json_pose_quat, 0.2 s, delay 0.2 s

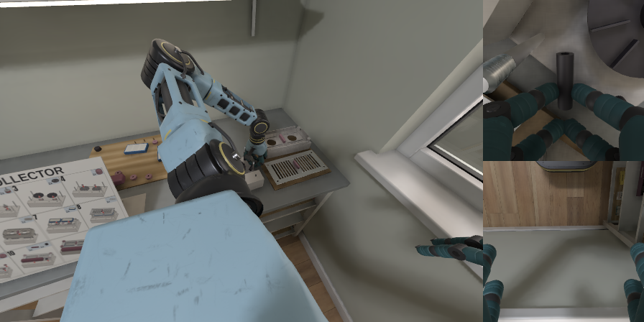R 410 -21 275, 0 0 -100, 0 100 0, 112, tips 19 -66 131, 19 66 131, -19 66 131, -19 -66 131. L 282 515 26, 3 4 -100, -68 73 1, 8, tips 18 13 131, 19 -11 131, -19 -5 130, -19 7 130. Base. Head 72 49. Camera 76 76 578, 20 63 -75, 95 -30 0
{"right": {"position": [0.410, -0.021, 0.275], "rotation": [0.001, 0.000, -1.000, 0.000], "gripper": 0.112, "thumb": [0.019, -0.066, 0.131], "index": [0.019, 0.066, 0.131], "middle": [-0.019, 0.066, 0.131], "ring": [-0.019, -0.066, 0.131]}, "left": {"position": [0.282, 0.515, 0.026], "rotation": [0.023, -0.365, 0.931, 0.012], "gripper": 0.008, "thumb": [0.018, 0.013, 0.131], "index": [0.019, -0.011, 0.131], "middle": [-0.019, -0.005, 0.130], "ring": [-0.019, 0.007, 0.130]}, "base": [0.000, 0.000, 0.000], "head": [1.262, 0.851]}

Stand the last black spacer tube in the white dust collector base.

{"right": {"position": [0.411, -0.021, 0.275]}, "left": {"position": [0.282, 0.518, 0.095], "rotation": [0.024, -0.307, 0.951, 0.009], "gripper": 0.000, "thumb": [0.018, 0.006, 0.128], "index": [0.019, 0.001, 0.127], "middle": [-0.019, 0.002, 0.127], "ring": [-0.019, 0.000, 0.127]}}
